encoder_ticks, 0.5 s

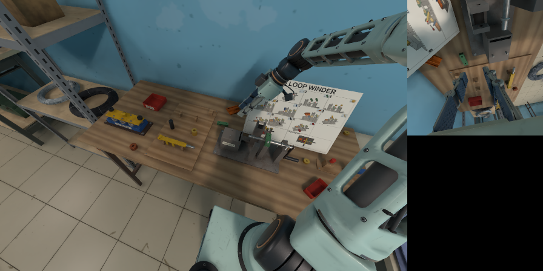R joints 27 32 43 98 8 55 91, 515 165 182, -4 46 -89, -100 -7 0, 40. Torso joints 345. Base. Camera -11 160 642, 56 21 -80, 34 -94 0
2361,2412,2532,3166,2136,2669,3087,40,345,0,0,2048

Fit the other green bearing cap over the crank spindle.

2200,2571,2471,3073,2080,2573,3127,40,345,0,0,2048
